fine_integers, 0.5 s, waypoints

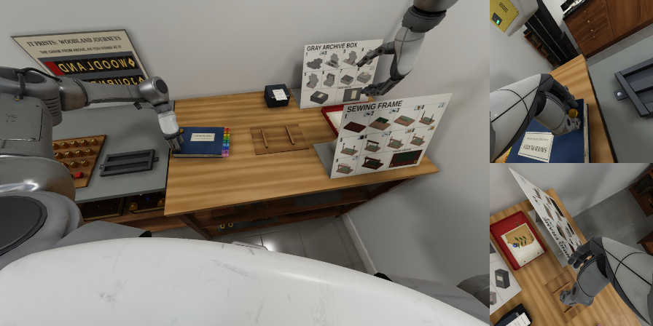R 666 -275 1236, 54 36 -76, -53 -55 -64, 60, tips 12 13 134, 25 88 135, 7 89 136, -11 89 131. L 534 394 932, 0 0 -100, 83 56 0, 21, tips 15 -31 134, 25 -68 135, 7 -68 135, -11 -43 71. Base. Head 9 57. Camera 125 11 1509, 53 9 -84, 16 -99 0
66603,-27454,123563,-22984,9926,-4944,5959,1237,1270,13396,2487,8825,13540,684,8872,13555,-1144,8866,13076,53374,39359,93215,-14679,-27725,-26,2059,1544,-3145,13389,2549,-6816,13548,673,-6832,13545,-1089,-4345,7093,0,0,0,1609,10001

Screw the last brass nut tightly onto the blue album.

66606,-27454,123568,-23001,9919,-4916,5920,1202,1282,13394,2483,8817,13538,680,8827,13564,-1141,8826,13064,53523,39390,93110,-19442,-24587,-80,9,1809,-6011,12432,2351,-5235,13051,574,-5235,12746,-1089,-4349,6681,10,29,-10,1603,9999
